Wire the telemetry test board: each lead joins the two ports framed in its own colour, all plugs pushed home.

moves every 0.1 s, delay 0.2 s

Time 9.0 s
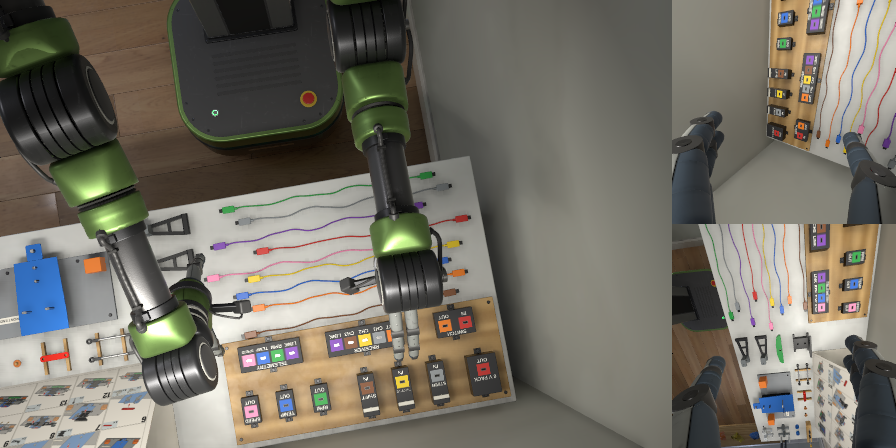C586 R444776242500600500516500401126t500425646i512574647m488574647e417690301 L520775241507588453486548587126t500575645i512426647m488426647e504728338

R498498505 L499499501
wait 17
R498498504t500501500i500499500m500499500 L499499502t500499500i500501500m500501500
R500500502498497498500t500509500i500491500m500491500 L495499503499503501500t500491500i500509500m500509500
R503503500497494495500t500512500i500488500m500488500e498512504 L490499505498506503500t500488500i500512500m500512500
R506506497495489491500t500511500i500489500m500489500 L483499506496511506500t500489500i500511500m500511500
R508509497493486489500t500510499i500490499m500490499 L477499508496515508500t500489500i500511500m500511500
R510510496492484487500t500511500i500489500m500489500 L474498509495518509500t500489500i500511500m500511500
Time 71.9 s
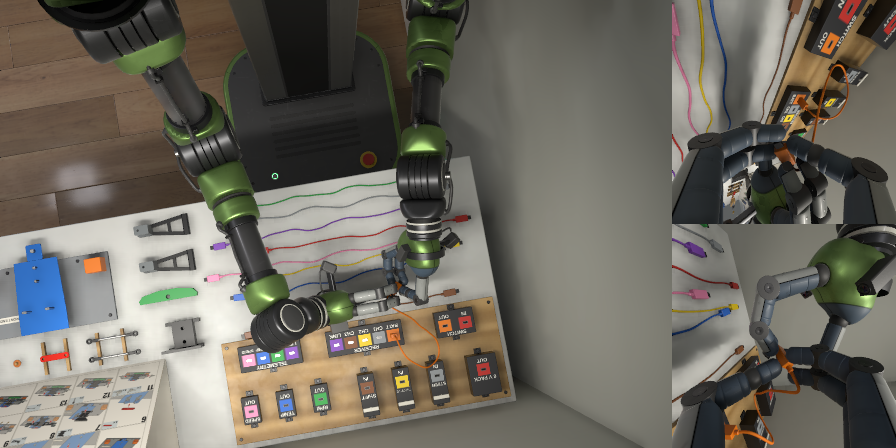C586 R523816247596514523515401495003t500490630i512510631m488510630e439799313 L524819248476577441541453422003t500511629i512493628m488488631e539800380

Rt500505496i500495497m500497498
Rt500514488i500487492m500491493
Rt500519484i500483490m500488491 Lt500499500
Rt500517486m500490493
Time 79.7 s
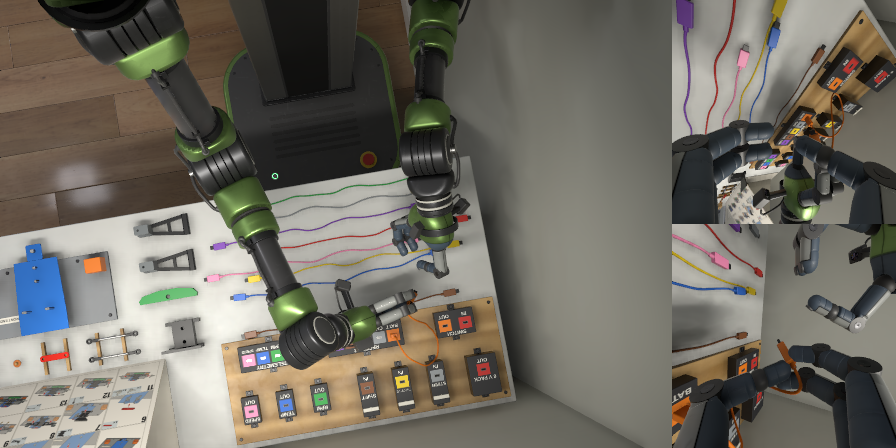C586 R531817242588532534524407527000t500498625i512513634m488498625e445795304 L531815263482585451554467423021t500520629i512482631m488481631e540799386

R518501488481488509500 L504502516508504496500
R518501489480488508500 L504502516508504496500
R518501489480488508500 L505502516509503496500
R518500489481488508500 L505502516509503496500
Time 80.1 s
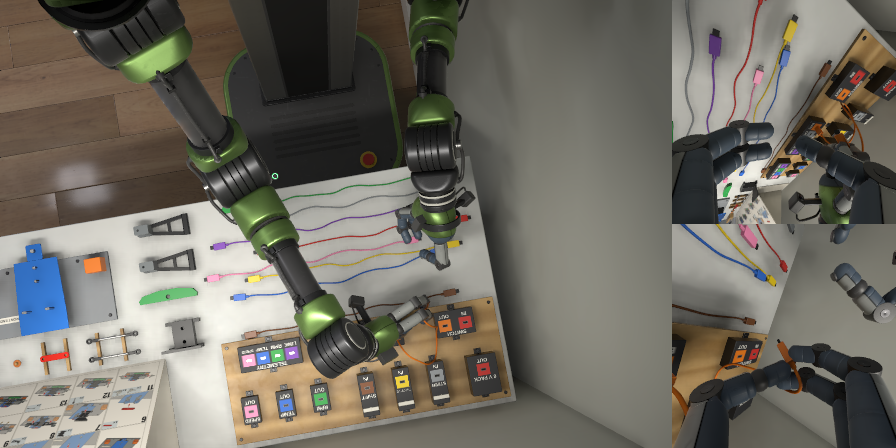C586 R537818238579549538526418550000t500498625i512513634m488498625e452791299 L532816268484590460549472417021t500520629i512482631m488481631e539799387

R518500489481488508500 L504502515508503495500
R519500489481488508500 L504502515508504495500
R519501490480488508500 L504502516508504496500
R518502490481488508500 L504502516508504496500
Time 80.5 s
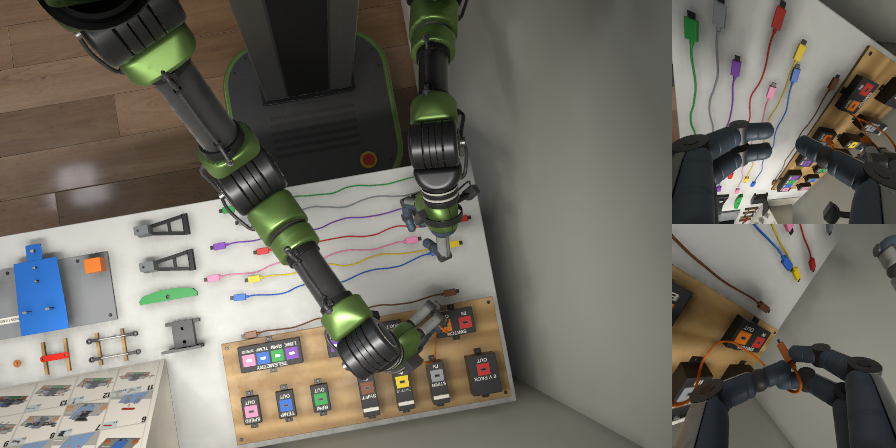C586 R543819234568564536524434571000t500498625i512513634m488498625e458787296 L534817273487594469544478413021t500520629i512482631m488481631e539799387

R515507492484490507500 L504502516508503496500
R511513494488492505500 L504502515508503496500
R506522497 L504502515508503496500
R501528499496498501500 L504502515508503496500
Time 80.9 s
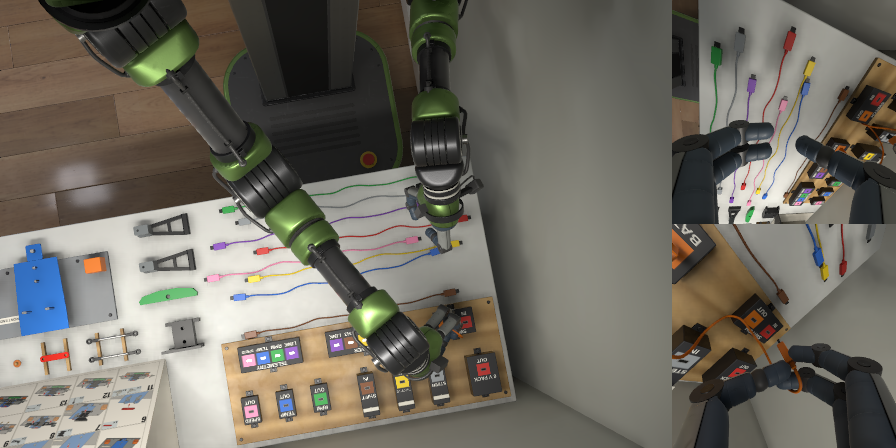C586 R549821230558576530518452586000t500498625i512513634m488498625e465784294 L536818279491597479540484410021t500520629i512482631m488481631e538799387

R499529500 L504502516509503496500
R499525501 L504502516509504495500
R499516501 L504502516509504496500
R499508501 L504502515508503496500
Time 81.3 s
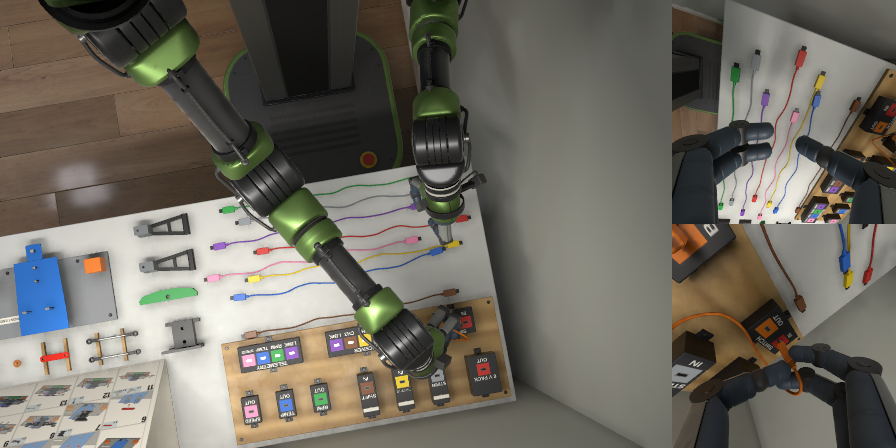C586 R550830229555578528517457589000t500498625i512513634m488498625e466783295 L538819284495599489536492407021t500520629i512482631m488481631e538799386

L503502513506503497500
L502502510505502497500
L501501506
hold
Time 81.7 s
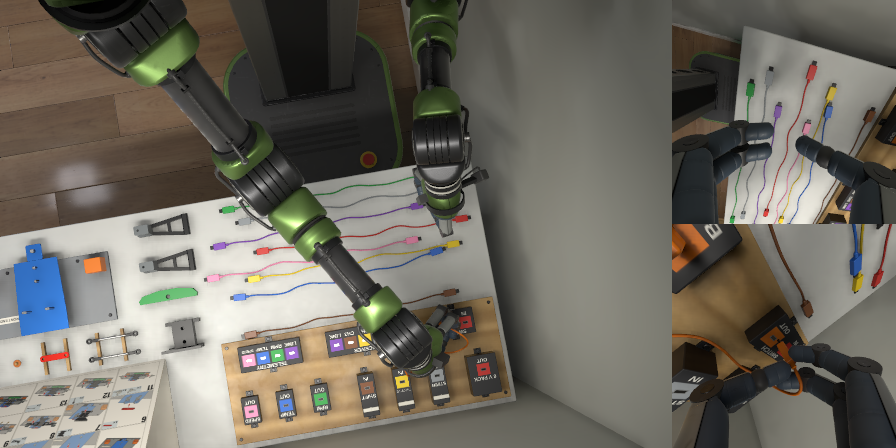C586 R550833230556578528517457589000t500498625i512513634m488498625e465784295 L539820289499600498532498405021t500520629i512482631m488481631e538799386

hold
hold
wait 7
R497501500498496502500
R496502500495493504500
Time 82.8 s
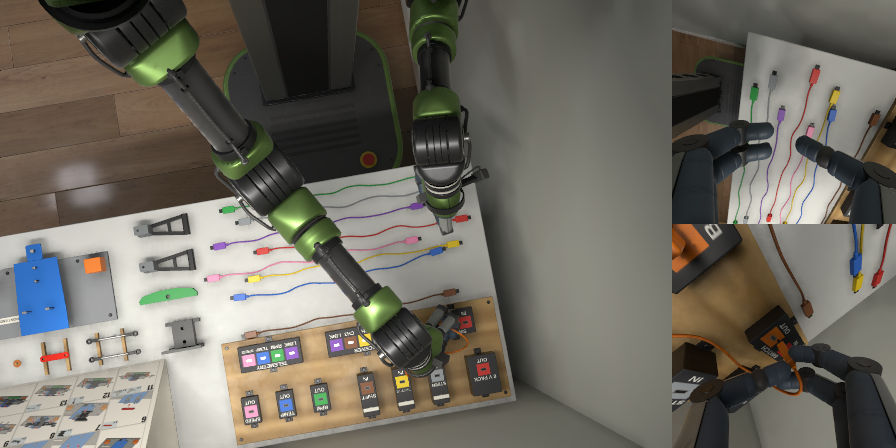C586 R550833230556578528517457589000t500498625i512513634m488498625e465784295 L540820290500600500531500405021t500520629i512482631m488481631e538799386

R497502500495492504500
R499502500496494503500
R501503500497497502500
R502505501
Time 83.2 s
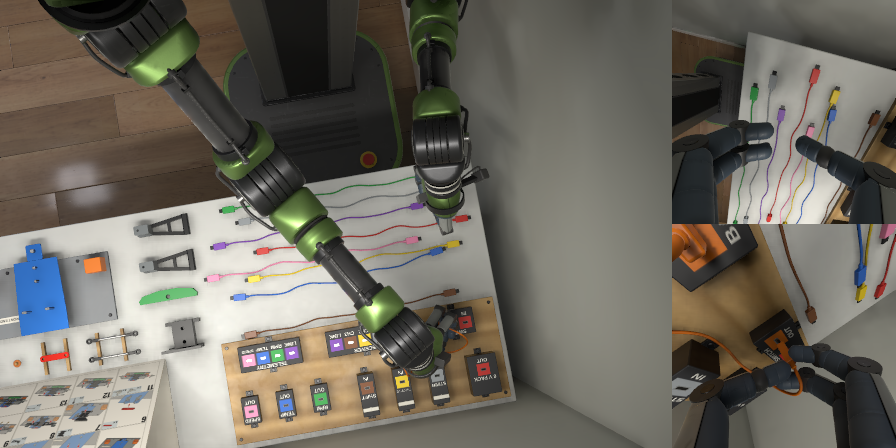C586 R549834229551581528512461591000t500498625i512513634m488498625e466783295 L540820290500600500531500405021t500520629i512482631m488481631e538799386

R502504501
R501502501500500500500
hold
R499501501
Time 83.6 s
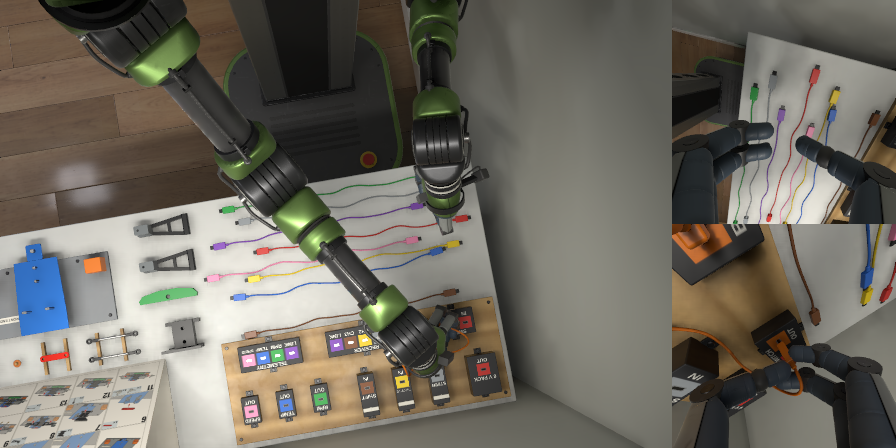C586 R550835229549583527511463592000t500498625i512513634m488498625e467783295 L540820290500600500531500405021t500520629i512482631m488481631e538799386

hold
hold
hold
hold
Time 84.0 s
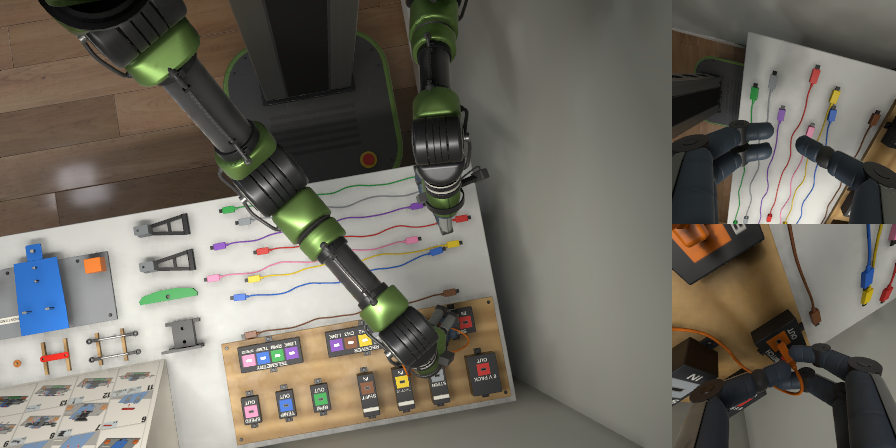C586 R550835229549583527511463592000t500498625i512513634m488498625e467783295 L540821290500600500531500405021t500520629i512482631m488481631e538799386

hold
R499502501500499500500
R499505501500498500500
R500508501500496500500
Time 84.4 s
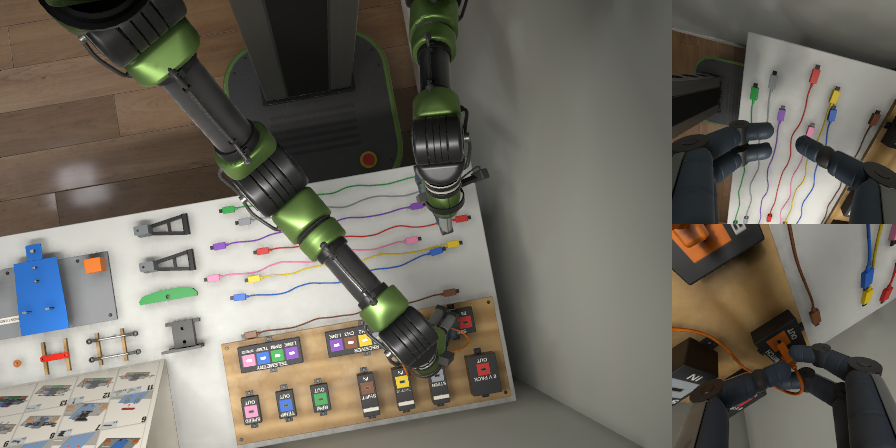C586 R550836229549583527511463592000t500498625i512513634m488498625e467783295 L540820290500600500531500405021t500520629i512482631m488481631e538799386

R500512501500495500500
R500515501500495500500
R501515501t500517485
R500513502
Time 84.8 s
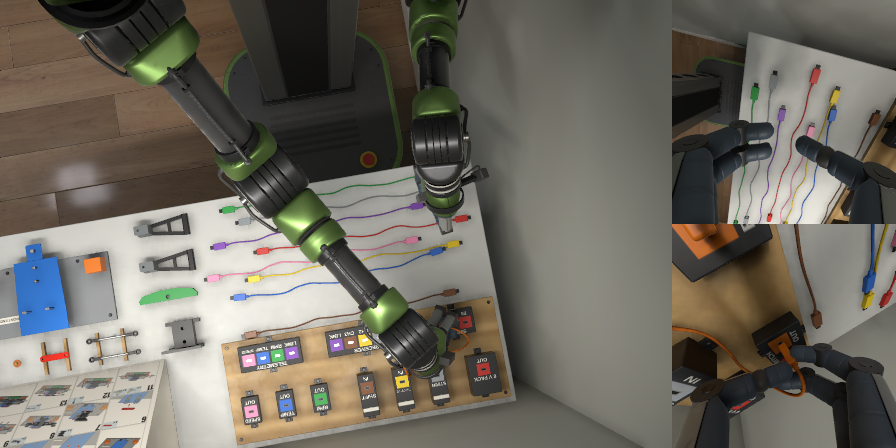C586 R550837229548583530507463593000t500499623i512514634m488498625e468782294 L539820290500600500531500405021t500520629i512482631m488481631e538799386

Rt500516487i500471480
hold
hold
L501504509501500500500t500508500i500491500m500492500
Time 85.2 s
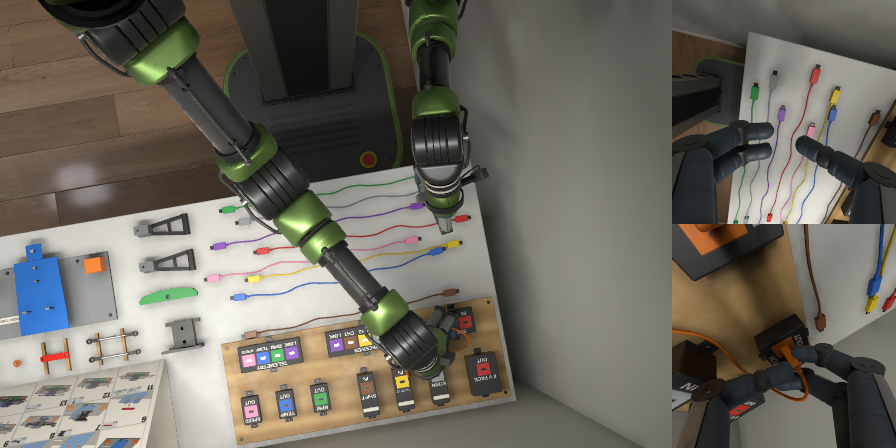C586 R551838229548583530505463593000t500500622i512515634m488497624e468781293 L539820290500600500531500405021t500520629i512482631m488481631e538799386

R498508502t500516488i500473482m500491495 L503509520503499501500t500517504i500483504m500483504
R498507502500501500500t500510494i500477485m500497499 L505516535505499501500t500520513i500480513m500480513
R498506502t500496502i500489493m500508504 L507521545506498502500
R498505502500502500500t500486506i500498496m500516506 L507526548506498502500t500511510i500492509m500491509
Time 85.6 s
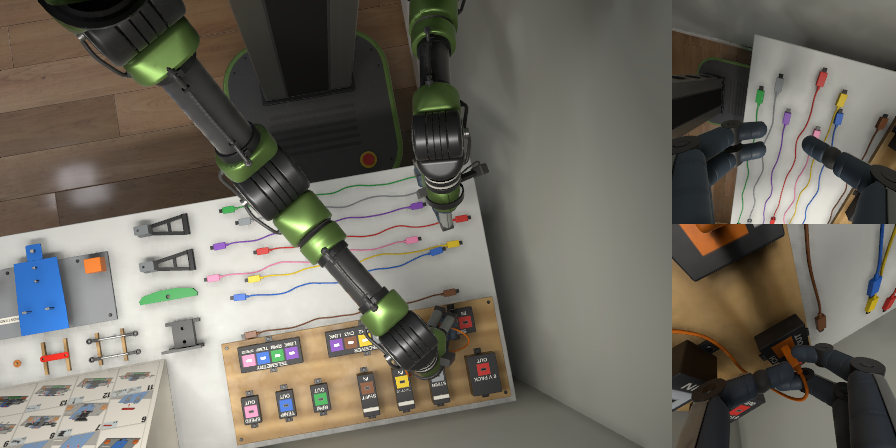C586 R551838229548582530505463593000t500500623i512515634m488497624e468781293 L540822294499600502532502405041t500530632i512472633m488472633e538798388

R499504502t500485507i500499497 L506527545506498502500i500495504m500495504
Rm500518508 L504522533t500503502
R499503502500501501500i500496497m500518508 L502514520503499501500
R498502503m500518509 L500506510
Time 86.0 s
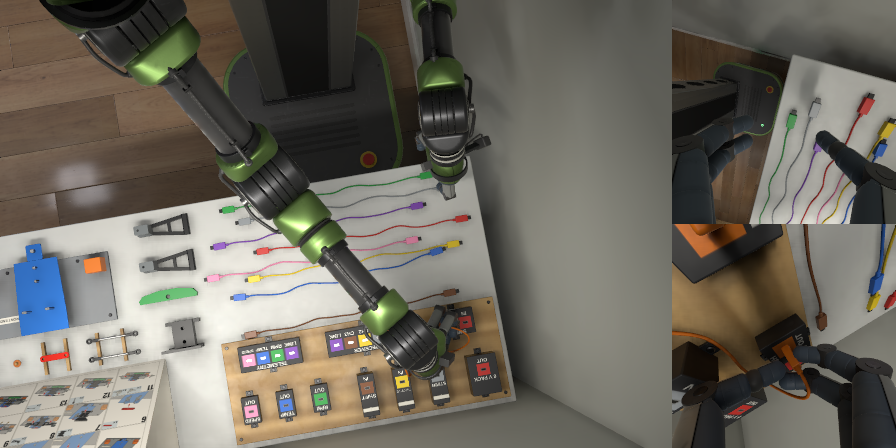C586 R551839229548582529507463593004t500489628i512518632m488503624e468781293 L542831309497600509533509406069t500544644i512459644m488458645e536791404

R498500504t500499500i500493496m500517508 L500502504
R498496503m500508503
R497491504i500495498m500497499
R494483505500500499500m500493498
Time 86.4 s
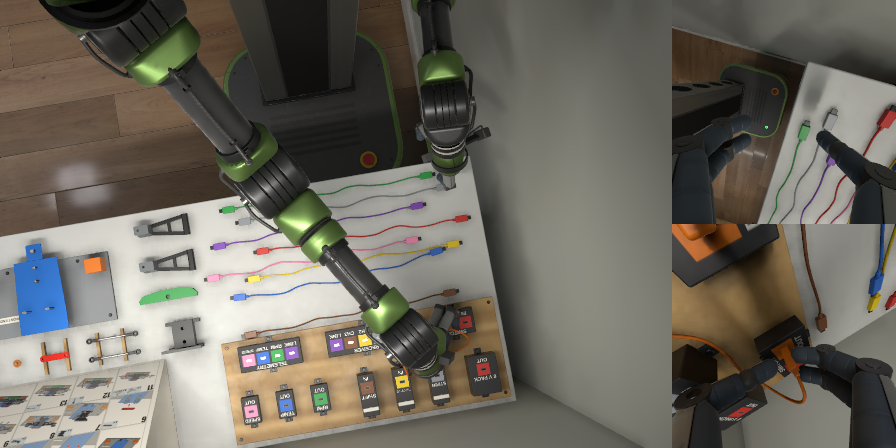C586 R550839229548583529508463593016t500485629i512515630m488521633e468782294 L543833313496599510534511407070t500544644i512457645m488457645e534788409

R491475507m500492498
R485465508501500499500i500499500m500495498
R480458508502501499500t500499500i500503501m500499499
R470456508504503499500i500504502m500500499
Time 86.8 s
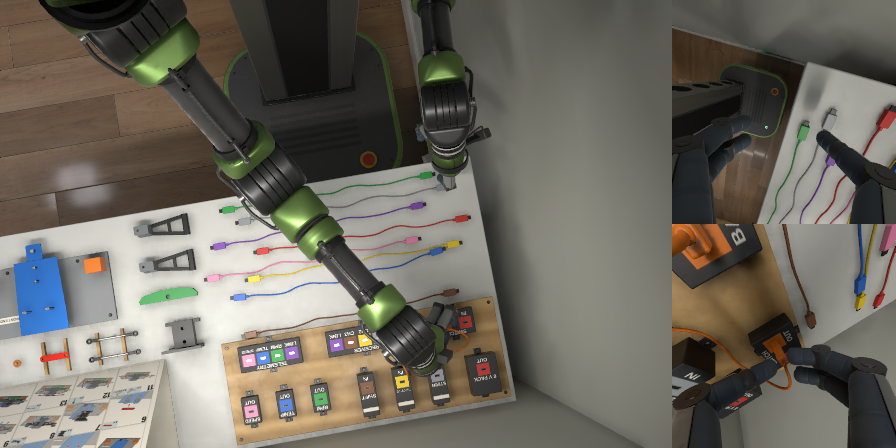C586 R549833231548583529508463593012t500485629i512511629m488516632e466783295 L543833312496599510534511407070t500544644i512457645m488457645e534788408

R460459508507504498500
R452462508509506497500
R447466509510506496500
R443473509511507496500
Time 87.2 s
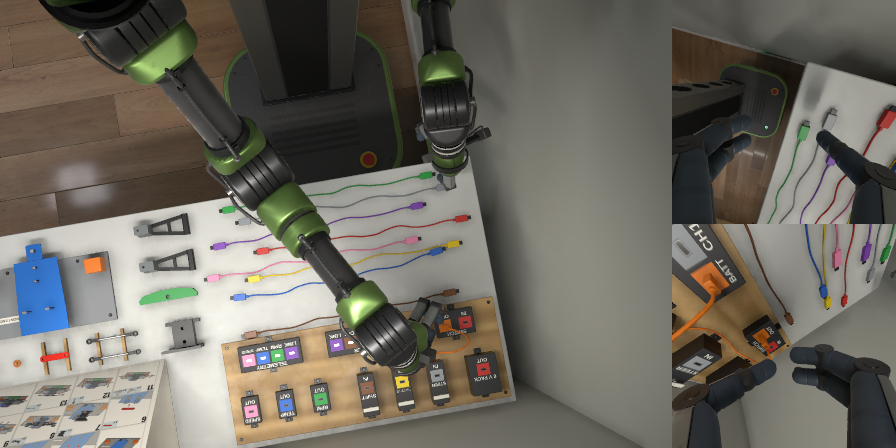C586 R538819233551580531511459590014t500484630i512514630m488515630e461787298 L543833313496599510534511407070t500544644i512457645m488457645e534788408

R440481510511507496500
R438489510511507496500
R438494511511507496500
R446497509509506497500
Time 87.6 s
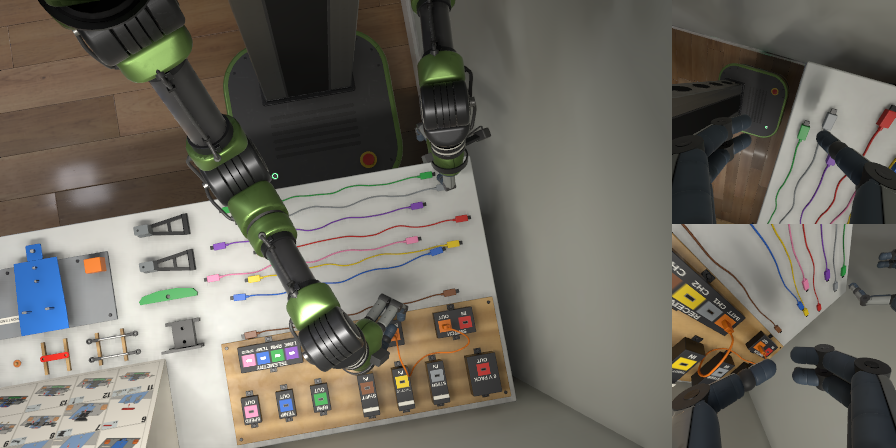C586 R520810236557574535516448584014t500484630i512515631m488515630e452791300 L543833312496599510534511407070t500544644i512457645m488457645e534788408

R458498507507505498500
R475499505
R488499503
R496499501501500500500
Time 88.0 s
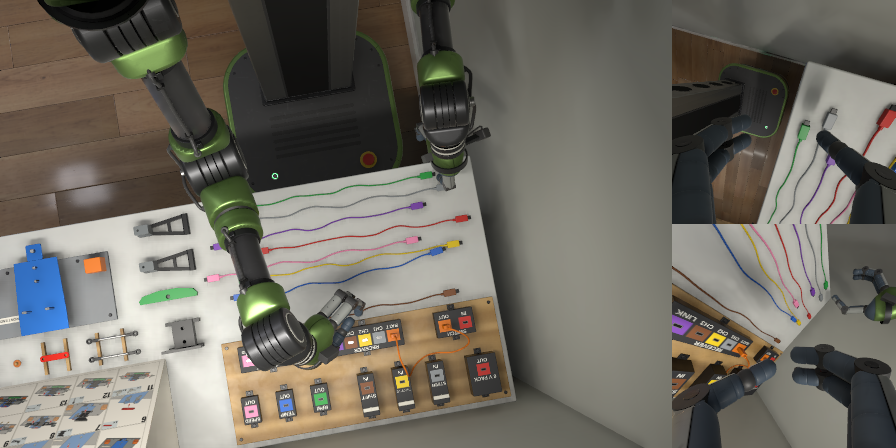C586 R502809238563568538520439577014t500484630i512515631m488515630e442795303 L543833312496599510534511407070t500544644i512457645m488457645e534788408

hold
R500500501
hold
hold
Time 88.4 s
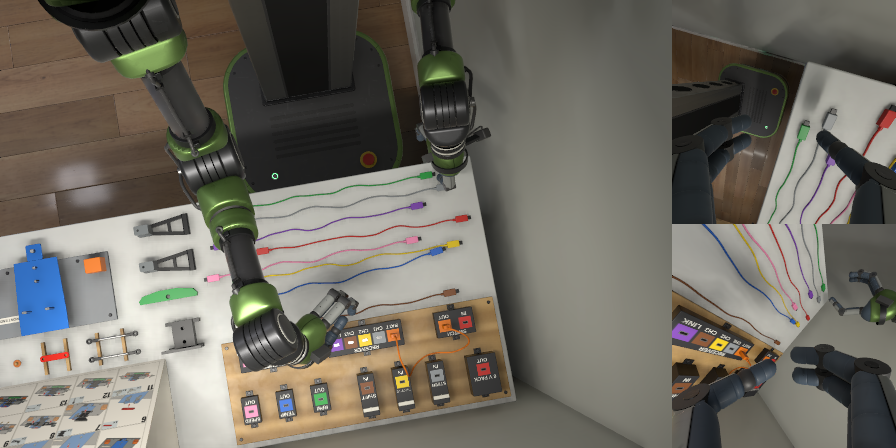C586 R501809239563568539520438576014t500484630i512515631m488515630e441795304 L543833312496599510534511407070t500544644i512457645m488457645e534788408

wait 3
R500500501
hold
hold
L501507502
L502515502
L503522502
L503523502
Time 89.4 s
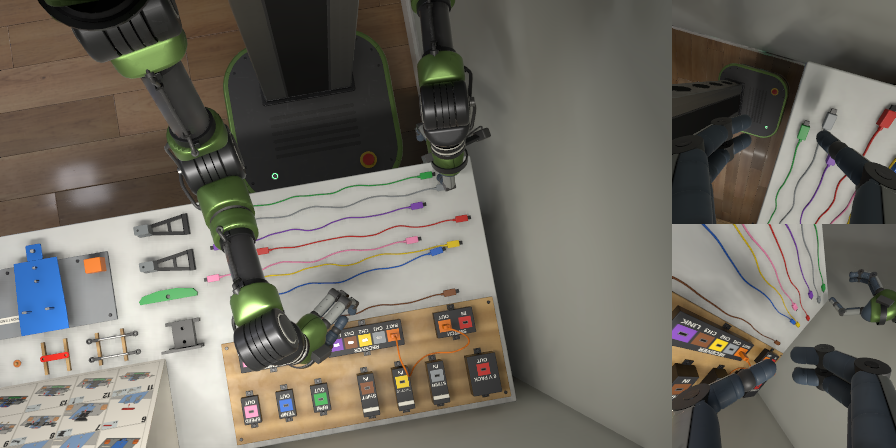C586 R501809239563568539520438576014t500484630i512515631m488515630e441795304 L543834312496599510534511407070t500544644i512457645m488457645e534788409

L502518499
L502511495
L502504486
L503498480
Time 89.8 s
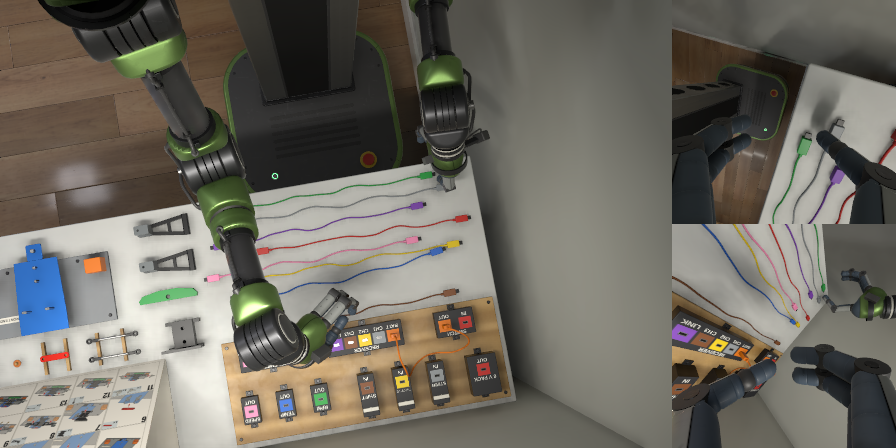C586 R501809239563568539520438576014t500484630i512515631m488515630e441796304 L544841313496599511534511407070t500544644i512457645m488457645e532788409

L503492483
L502486489t500496495i500504494m500504494
L503487491498500499500t500488485i500512485m500512485
L504492490497500499500t500488486i500512486m500512486
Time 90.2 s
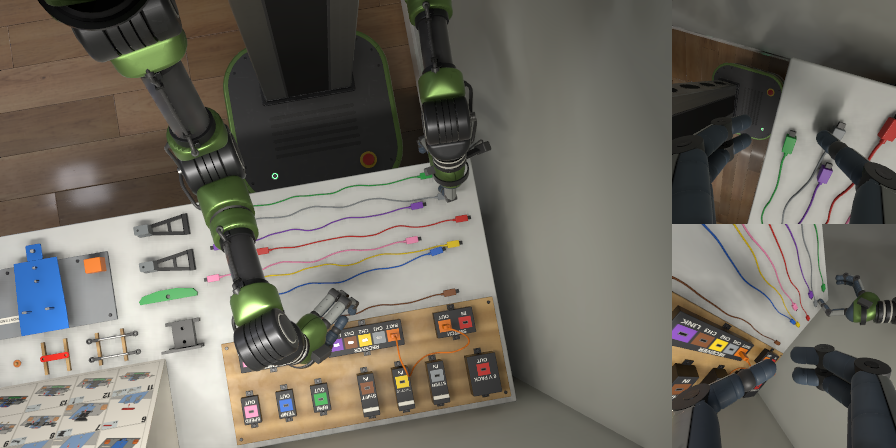C586 R501809239563568539520438576014t500484630i512515631m488515630e441795304 L545842308496599510534511407070t500544644i512457645m488457645e532791404

L505497487496500499500t500489490i500510491m500511491
L506499485496500499500t500490496i500510497m500510497
L506500485496500498500t500489499i500511499m500512499
L506500485497500498500t500496499i500503499m500503499
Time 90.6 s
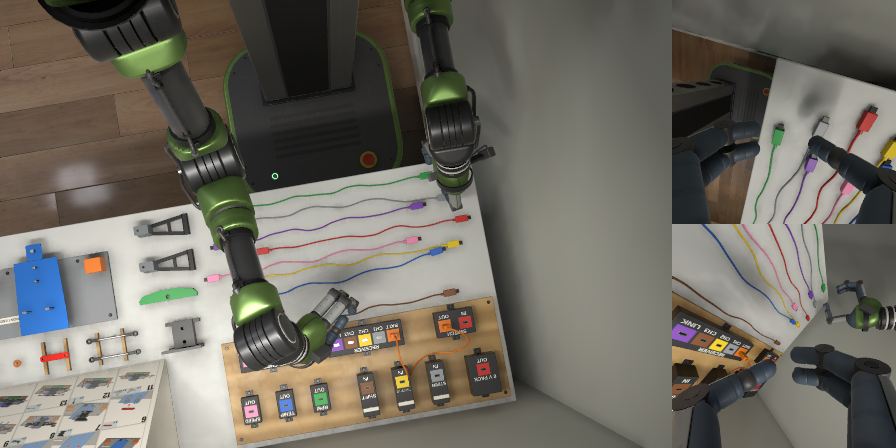C586 R501809239563568539520438576014t500484630i512515631m488515630e441796304 L546838304497600508534509406045t500532630i512470631m488470631e532793401

L506500485496500498500t500487494i500509496m500509496
L506499485496500499500t500498500i500501500m500501500
L505499487496500499500t500489495i500508497m500509497
L504499489497500499500t500502503i500500502m500500502
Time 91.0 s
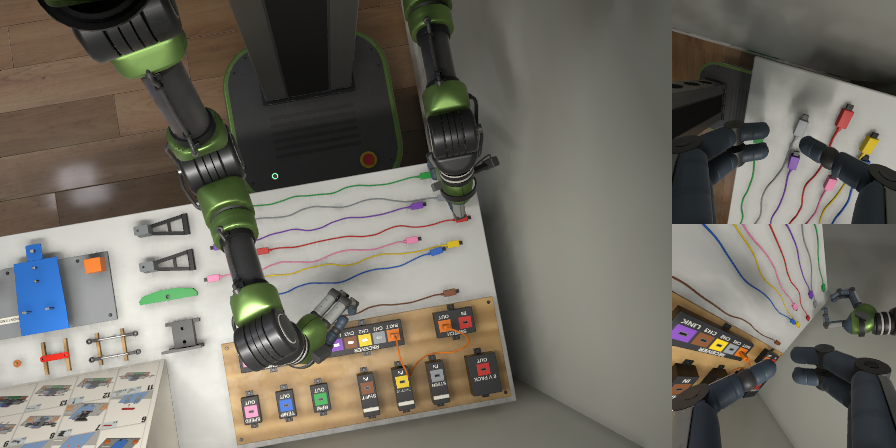C586 R501809239563568539520438576014t500484630i512515631m488515630e441796304 L548838298499600504534504406027t500522628i512478630m488478630e531794397

L503500493t500495498i500504499m500504499
Lt500504503i500498502m500498502
L500500500t500503502
hold
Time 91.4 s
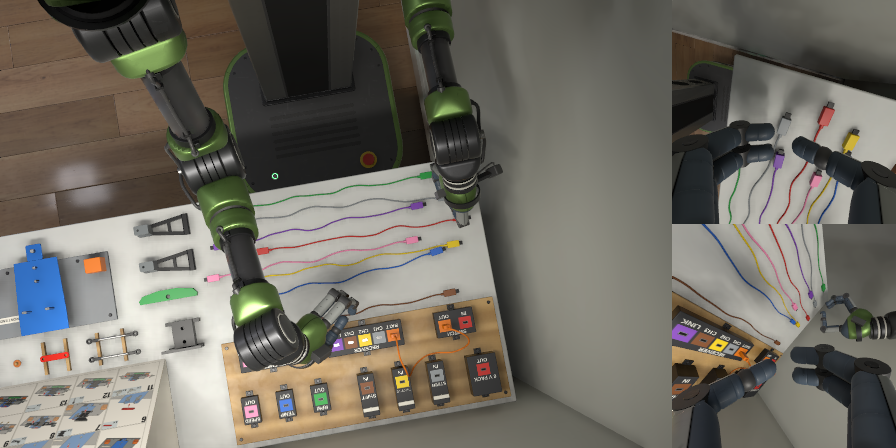C586 R501809239563568539520438576014t500484630i512515631m488515630e441796304 L550838294500600500534500406017t500517627i512483629m488483629e531795395

Li500499501
hold
hold
L499508501
L499516502500499500500
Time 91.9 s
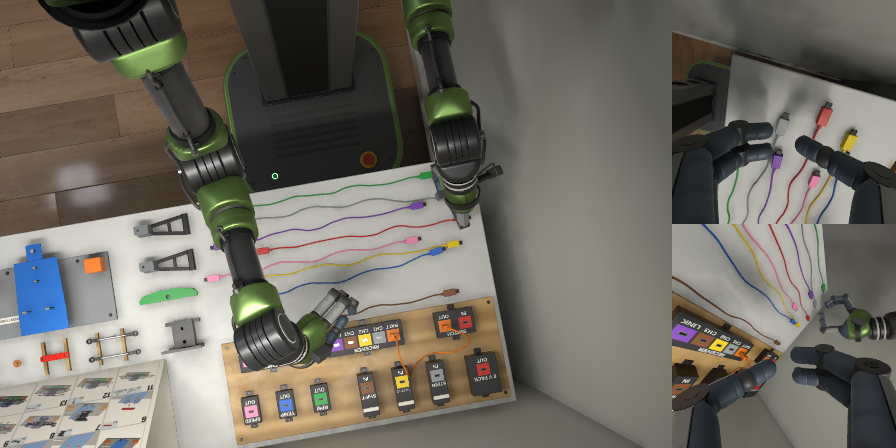C586 R501809239563568539520438576014t500484630i512515631m488515630e441796304 L550839294500600500534500406021t500519629i512481630m488482630e531796394

L498522503
L499521503
L499518502
L499514501
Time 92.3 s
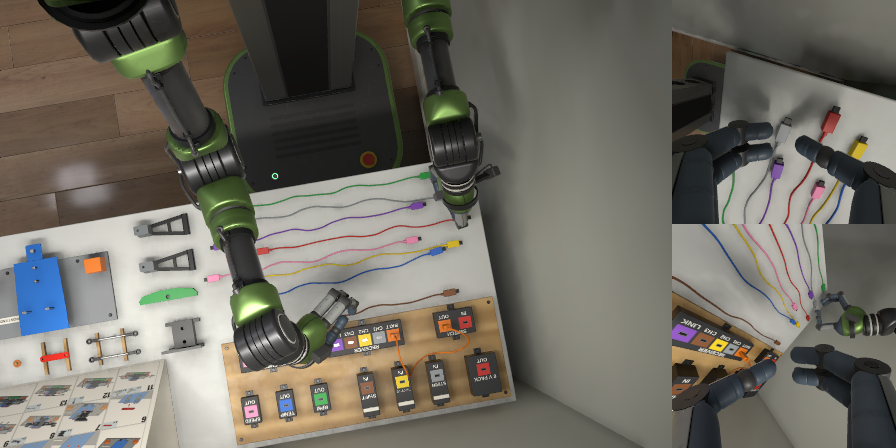C586 R501809239563568539520438576014t500484630i512515631m488515630e441796304 L550844294500600500535500406021t500519629i512481631m488482630e531795395

hold
hold
L500502501t500501501
Lt500497501i500504500m500504500
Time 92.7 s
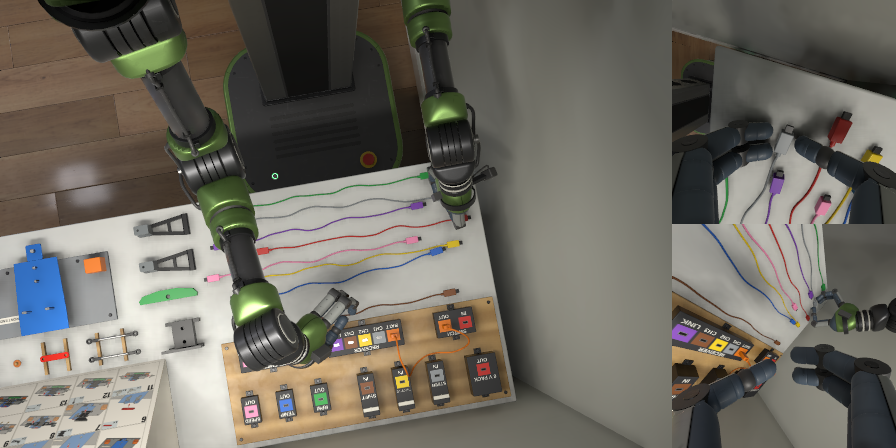C586 R501809239563568539520438576014t500484630i512515631m488515630e441795304 L550848294500600500535500406020t500519628i512481631m488482630e531795396

Li500505500m500505500
Lt500497501i500505500
L499502502t500496501i500505500m500505500
Lt500501501i500505500m500499500
Li500505500m500499500
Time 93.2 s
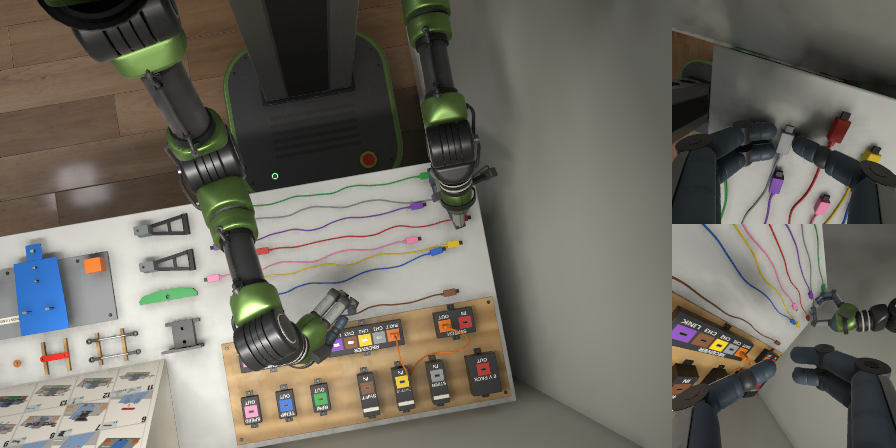C586 R501809239563568539520438576014t500484630i512515631m488515630e441795304 L550848294500600500535500406014t500516628i512485631m488486631e531795396

Li500505500
Lt500499500i500500499m500503499
Lt500496499i500500499m500504498
Lt500494498i500501498m500506498
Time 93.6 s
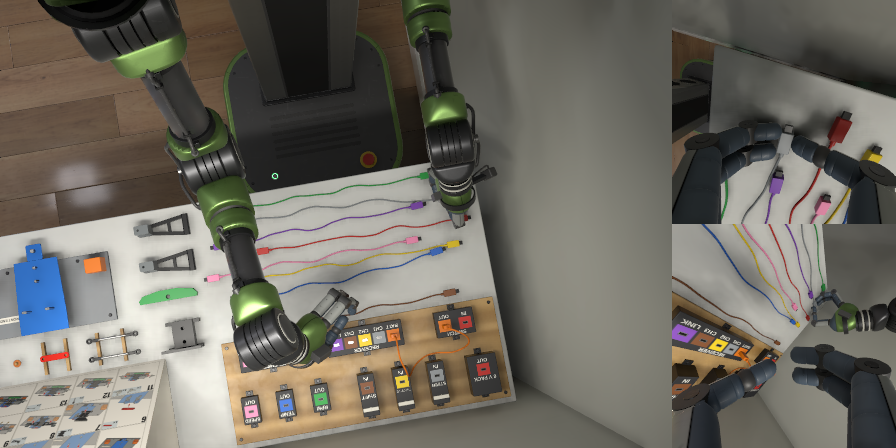C586 R501809239563568539520438576014t500484630i512515631m488515630e441796304 L550848294500600500535500406011t500516628i512490631m488485631e531795396

hold
Lt500496499i500503499
hold
hold
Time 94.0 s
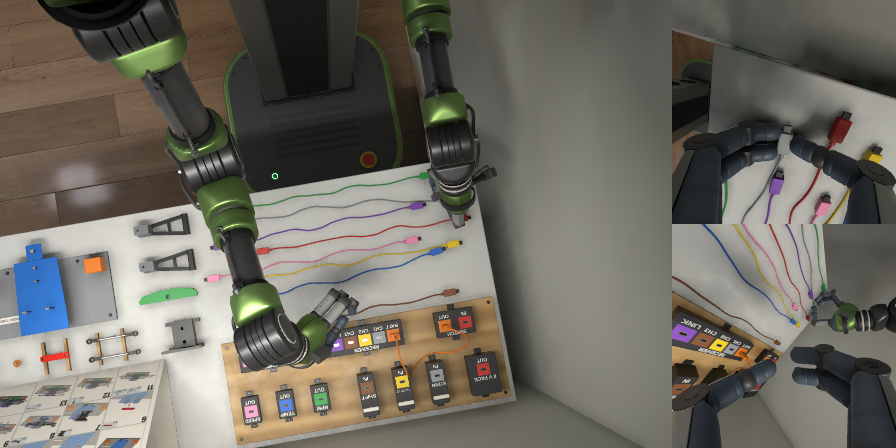C586 R501809239563568539520438576014t500484630i512515631m488515630e441796304 L550848294500600500535500406009t500514628i512489630m488487630e531795396

L500499501
L500496501
L500489501
L499479499498499501500
L495469494495496502500i500504498
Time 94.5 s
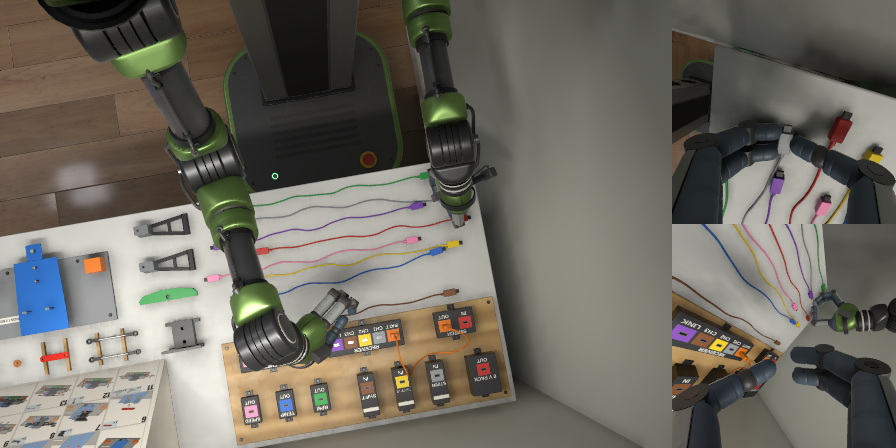C586 R501809239563568539520438576014t500484630i512515631m488515630e441796304 L550848294500600500535500406009t500514628i512489630m488488630e531795396

R500499501501501499500 L491463487491493504500t500497499m500503499
R503501502505504498500 L486459480488491506500i500504499
R505502503509507496500 L483459475485489508500
R508503504513510495500 L480463471483488509500t500496498
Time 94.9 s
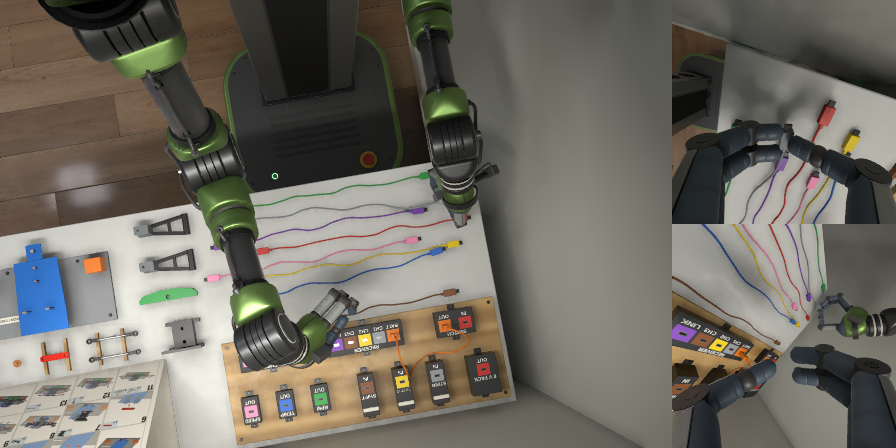C586 R501809239563567539520438576014t500484630i512515631m488515630e441796304 L549839292498600495538496408004t500512628i512491630m488491629e532795396

R510504504516512494500 L478469468482487509500
R511504505518513493500 L476477464482487508500i500504498
R511504505518513493500 L474484461483488508500
R511505505518513493500 L472489458483488508500
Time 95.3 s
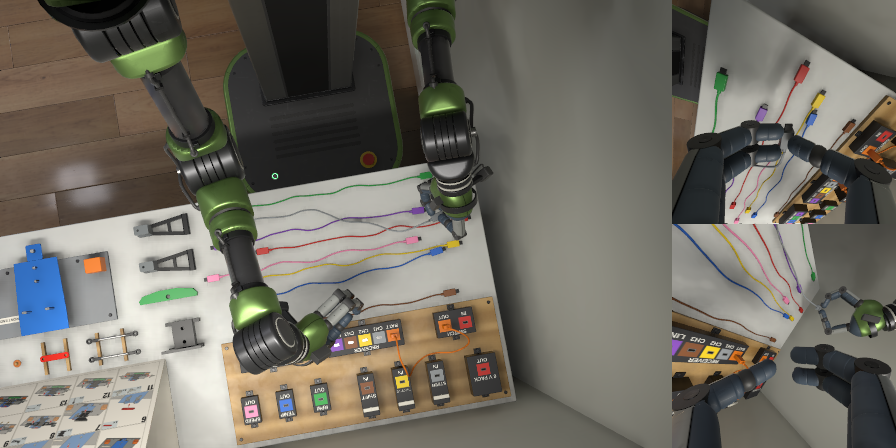C586 R504810240570559541524427564014t500484630i512515631m488515630e441796304 L542826282491597476551484416004t500512628i512491630m488491629e535796394

R511505505518513493500 L471490458482488509500
R511505506519514493500 L471490457482487509500
R511504506519514493500 L471490458482487509500
R511504506518513493500 L473491460483488508500
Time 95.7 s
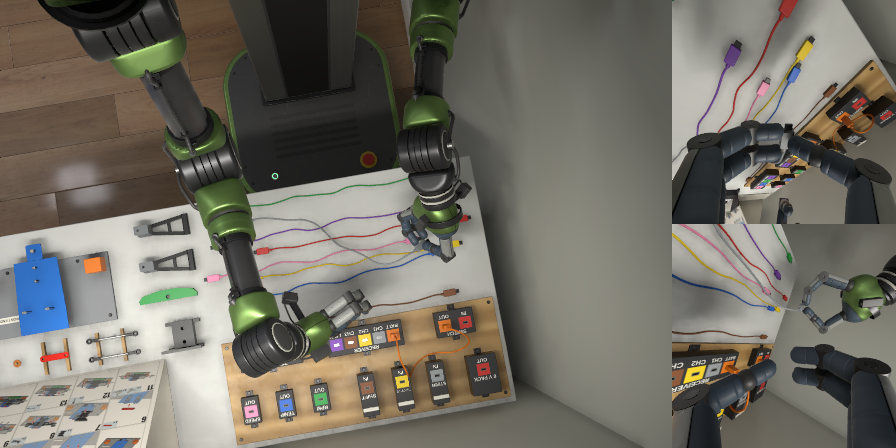C586 R508811241580544540526414543014t500484630i512515631m488515630e440796305 L534822267487589456565474428004t500512628i512491630m488491629e541798387

R510504506516512494500 L475491464484489508500
R508503504511509495500 L481493473488492506500
R505501503507505497500 L488495484493495504500
L495498493
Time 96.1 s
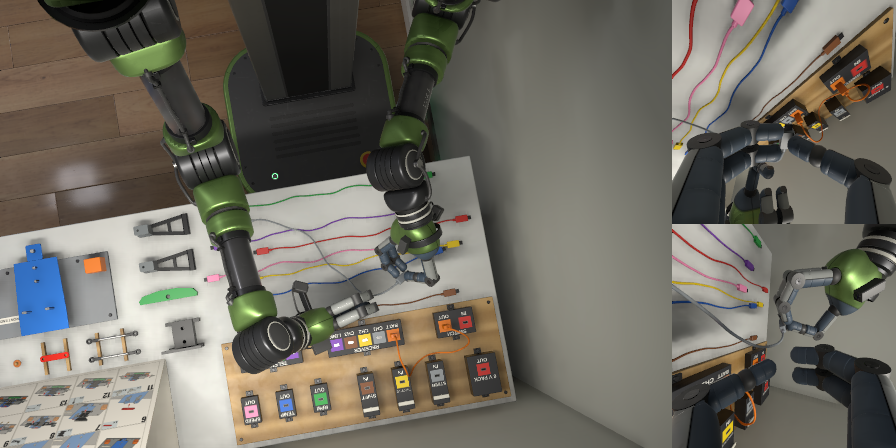C586 R512812243589529535524405520014t500484630i512515631m488515630e439797307 L525818253487577438577468445004t500512628i512491630m488491629e543801378

hold
hold
hold
R506502502504498498500
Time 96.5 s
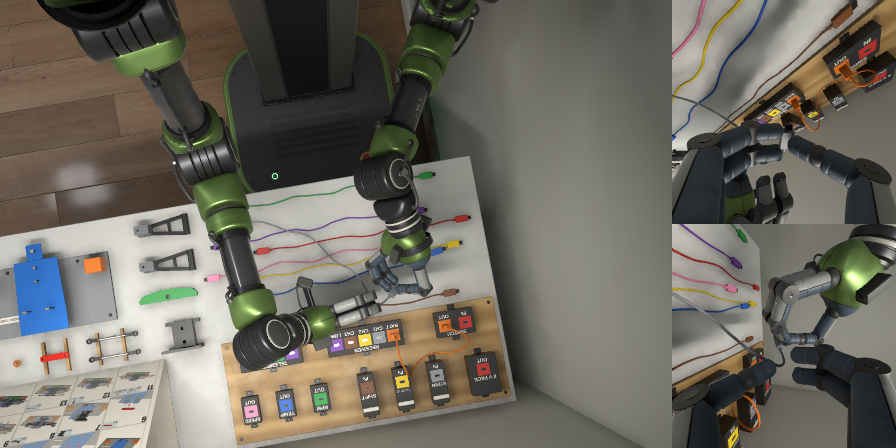C586 R513813243591525532522403513014t500484630i512515631m488515630e439797308 L522817248488573432580467450004t500512628i512491630m488491629e542801374

R514505504509495496500
R521508505513492495500 Lt500495497m500501500
R525509505514491494500
R522508506511494495500
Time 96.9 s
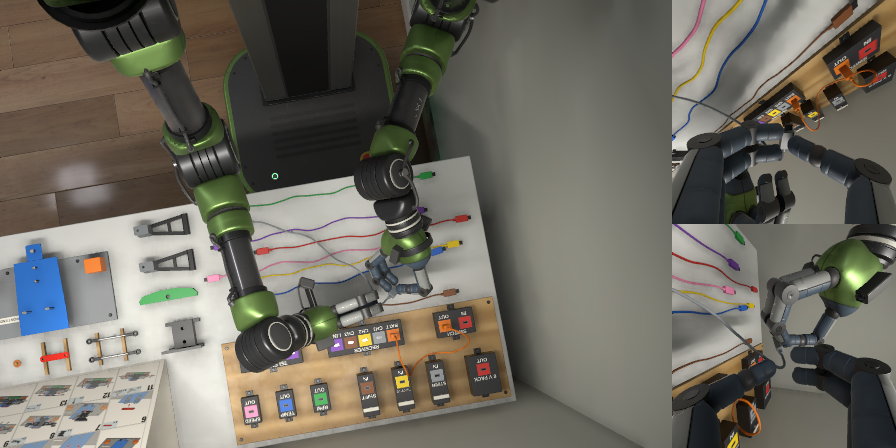C586 R515813244591522535520402509014t500484630i512515631m488515630e439797306 L522817248488573432580467450004t500512628i512491630m488491629e542801374

R518505507507496497500
R511502506
R506500505
R503500503
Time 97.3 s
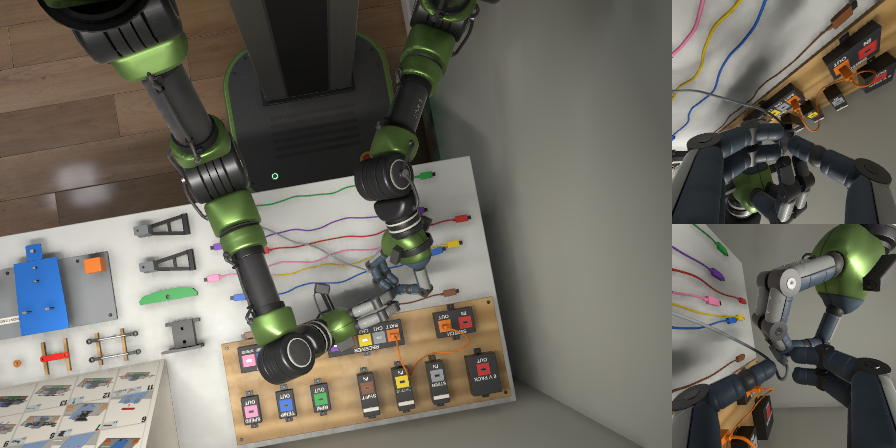C586 R523816246589511545514401497014t500484629i512515631m488515630e443794300 L522817248488573433580467450004t500512628i512491631m488491630e542801374

hold
Lt500496498
Rt500505500i500496500m500495500 Li500505497
Ri500496501
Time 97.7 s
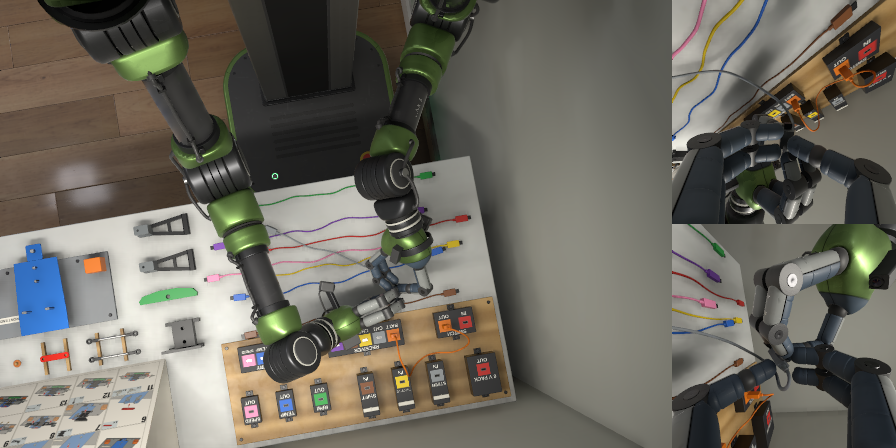C586 R524816246588511546514401496014t500484629i512514630m488515630e444793300 L522817248488573433580467450004t500512628i512491631m488491630e542801374

Rt500505500i500496501
Rt500499500i500496501m500495500
Ri500495500m500495500
Ri500495500m500495500
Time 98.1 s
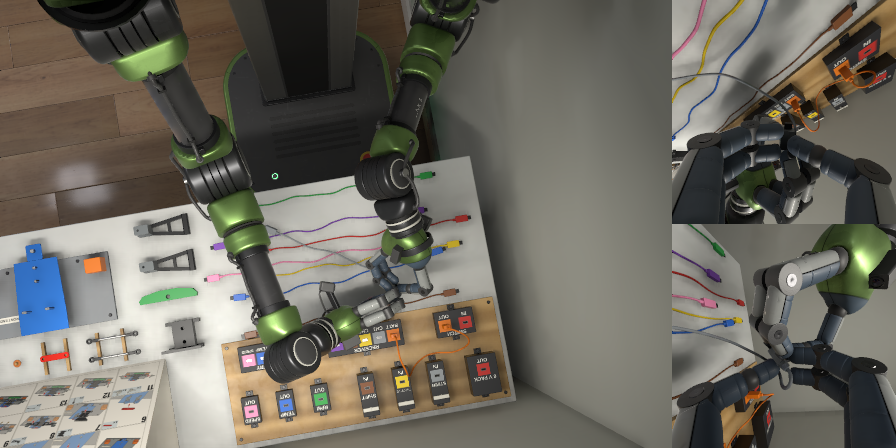C586 R524816246588511546514401496007t500487630i512512630m488511630e444793300 L522818248488573433580467450004t500512628i512491630m488491630e542801375

Ri500495500m500495500
Ri500495500m500495500
Ri500495500m500495500
Ri500494500m500496500
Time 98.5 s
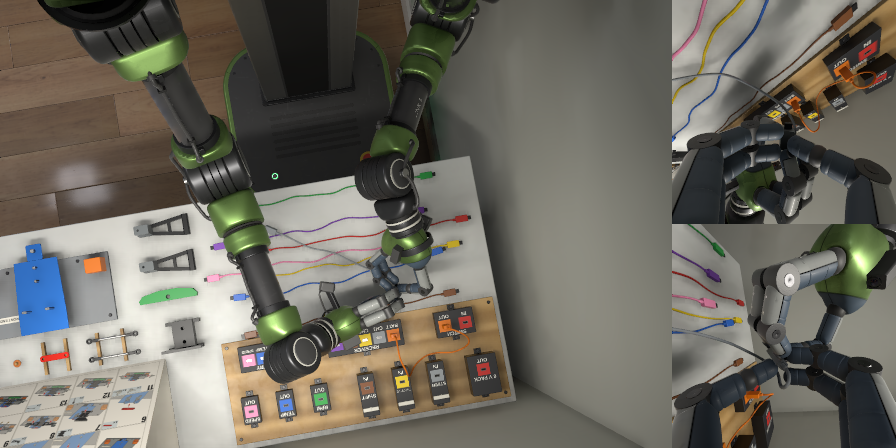C586 R524816246588511546514401496005t500485630i512510631m488505631e444793300 L522818248488573433580467450004t500512628i512491630m488491630e542801375

hold
Ri500494499
Ri500494499 L498497500
Ri500494499
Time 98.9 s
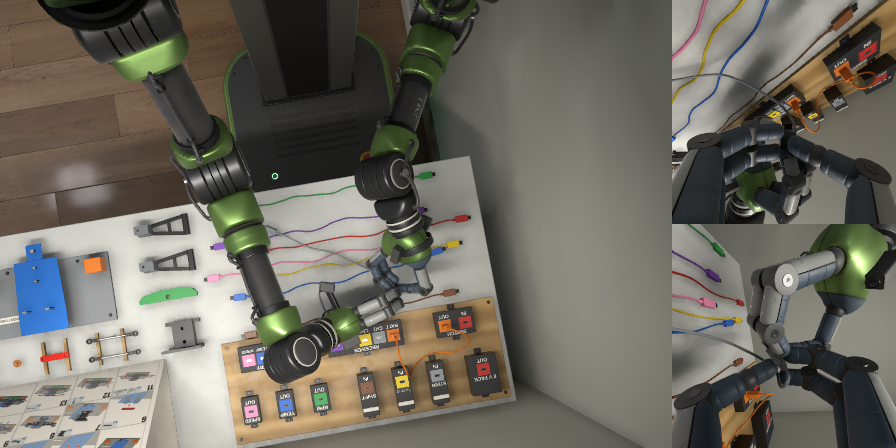C586 R524816246588511546514401496002t500485630i512508632m488501631e444793300 L522818248488573433580467450004t500512628i512491630m488491630e542801375

Ri500494499
Ri500494499 Lt500495497
Rt500506496i500494496m500496497 L500499501500500500500m500502499
Rt500517488i500487491m500488491
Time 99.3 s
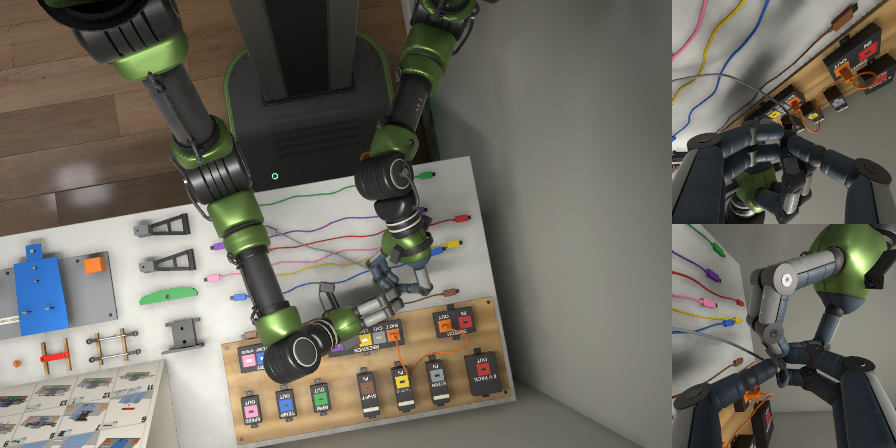C586 R524816246588511546514401496002t500485630i512507632m488501631e444793300 L522818248488573433580467450004t500512628i512491630m488491630e542801375

Rt500524480i500480485m500482486
Rt500524479i500479484m500483486
Rt500522481m500486489
L500499501
